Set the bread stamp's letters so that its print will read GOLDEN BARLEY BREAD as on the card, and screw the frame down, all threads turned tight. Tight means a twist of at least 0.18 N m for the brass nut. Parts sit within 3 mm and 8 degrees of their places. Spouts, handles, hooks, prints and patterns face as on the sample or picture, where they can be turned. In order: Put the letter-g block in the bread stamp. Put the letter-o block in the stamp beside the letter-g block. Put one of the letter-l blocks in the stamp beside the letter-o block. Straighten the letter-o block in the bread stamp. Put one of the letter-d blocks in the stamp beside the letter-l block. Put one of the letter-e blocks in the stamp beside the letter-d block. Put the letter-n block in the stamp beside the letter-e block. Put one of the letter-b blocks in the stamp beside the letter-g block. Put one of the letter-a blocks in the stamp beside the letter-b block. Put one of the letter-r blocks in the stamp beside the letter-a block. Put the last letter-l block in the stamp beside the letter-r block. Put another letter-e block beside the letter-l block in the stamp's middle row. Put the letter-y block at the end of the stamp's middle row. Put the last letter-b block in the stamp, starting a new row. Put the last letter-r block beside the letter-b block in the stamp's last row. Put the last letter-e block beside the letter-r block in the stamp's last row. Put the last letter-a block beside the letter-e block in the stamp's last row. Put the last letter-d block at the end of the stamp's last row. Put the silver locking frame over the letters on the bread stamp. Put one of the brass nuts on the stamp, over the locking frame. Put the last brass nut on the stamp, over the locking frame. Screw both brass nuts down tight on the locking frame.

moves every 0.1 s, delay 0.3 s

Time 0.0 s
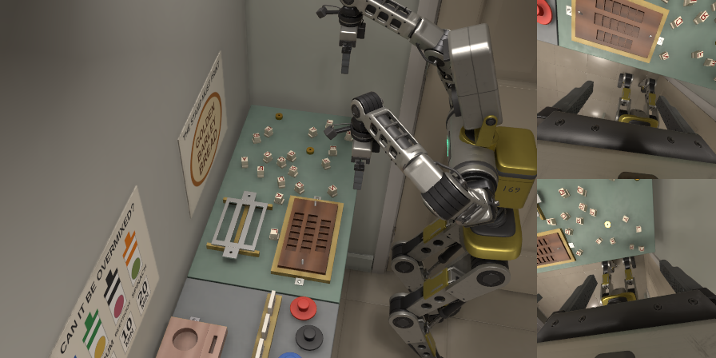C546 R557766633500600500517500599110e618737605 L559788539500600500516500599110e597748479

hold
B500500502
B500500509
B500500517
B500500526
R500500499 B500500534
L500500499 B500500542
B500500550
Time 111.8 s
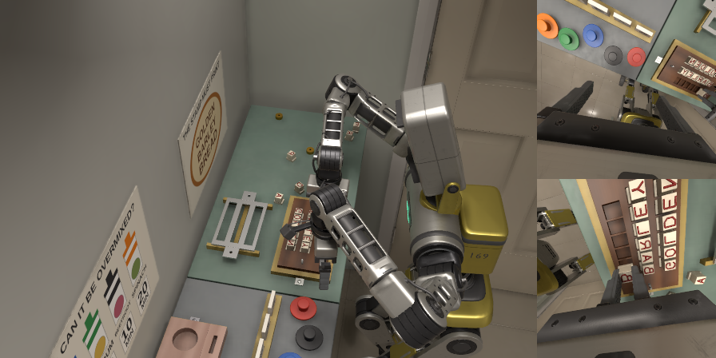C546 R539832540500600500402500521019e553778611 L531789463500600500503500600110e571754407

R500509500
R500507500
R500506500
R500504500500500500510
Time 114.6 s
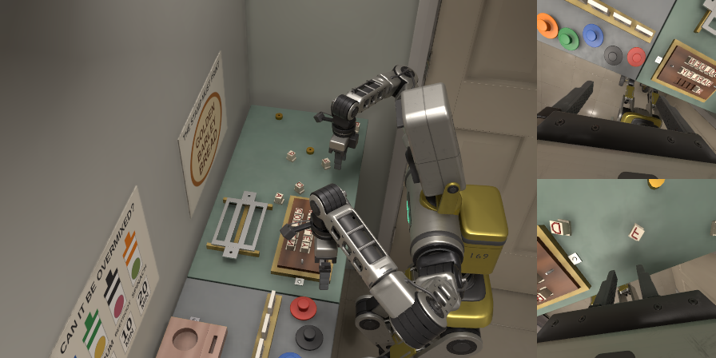C546 R555831595500600499553501585035e606794643 L531789463500600500503500600110e571755407

R510500540500539500500
R509500540500540500500
R509502540501539500500e520516496
R509506539501538500500e521512496
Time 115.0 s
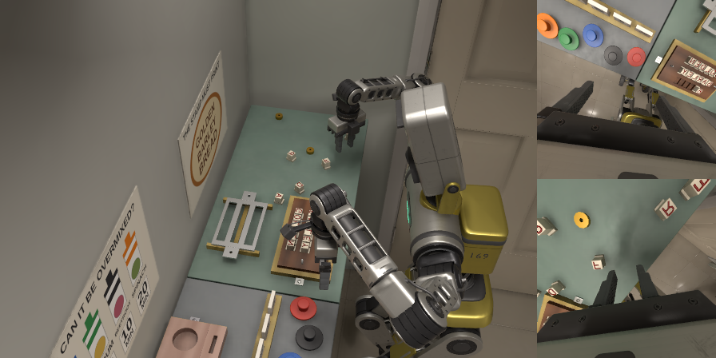C546 R559831613500600499591500540035e620802643 L531789463500600500503500600110e571755407

R508509535500535500500e522503496
R508511530500530500500e518496495
R505509522501521500500e514495497
R503507513501512500500e509494498
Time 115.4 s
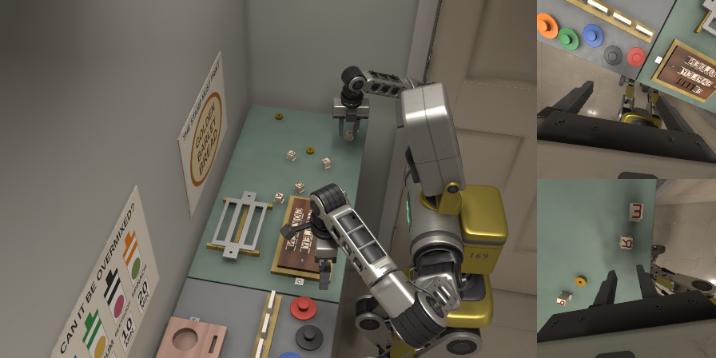C546 R564833630500600499599500484035e629806641 L531789463500600500503500600110e571755407

R501504505500505500500e504497499
R500500502500502500500
hold
hold
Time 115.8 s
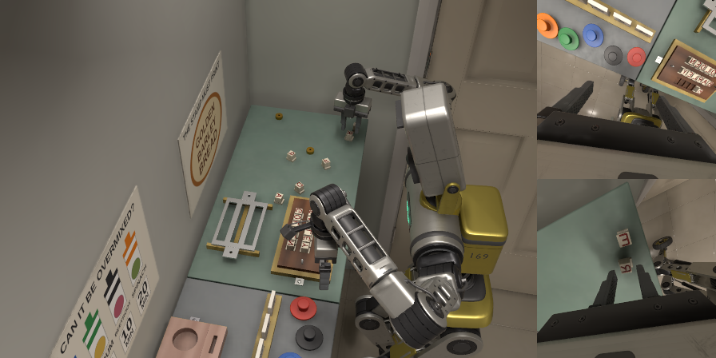C546 R566836636500600500593500462035e634804639 L531788463500600500503500600110e571754407

R499509499
R500516500
R501515500
R500510500
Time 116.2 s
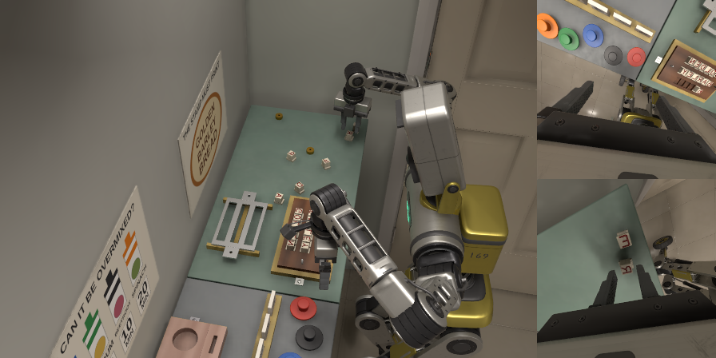C546 R565838636500600500592500462035e634804639 L531789463500600500503500600110e571754407

R499506500
R500503500500500500465
hold
hold
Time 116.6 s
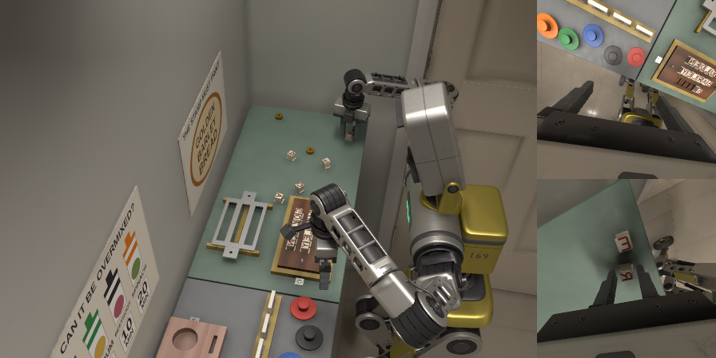C546 R565843637500600500592500462035e635804639 L531789463500600500503500600110e571754407

hold
R500498500
R500492500
R499485499500499500500
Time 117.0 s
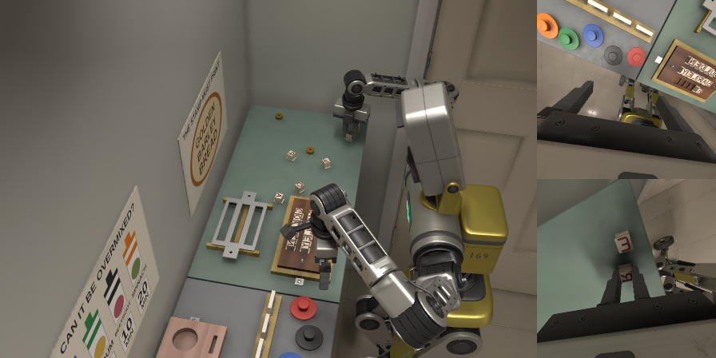C546 R566843636500600500592500462019e636804639 L531789463500600500503500600110e571754407

R499480495500495500500
R498478490500490500500
R495479480500482500500
R493482471500474500500
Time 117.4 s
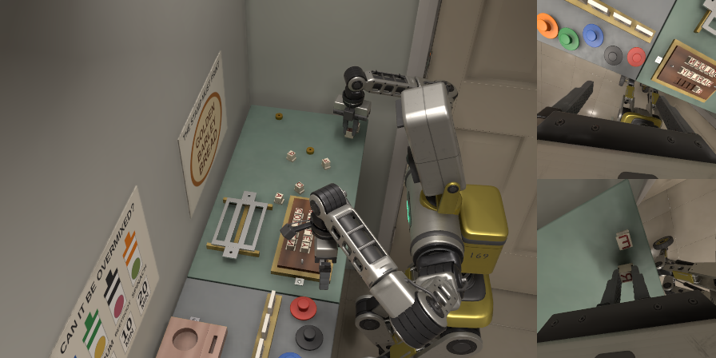C546 R565837636500600500594500465019e634804639 L531789463500600500503500600110e571754407

R491488464500467500500
R490494460500463500500
R490498457500461500500
R490500457499460500500
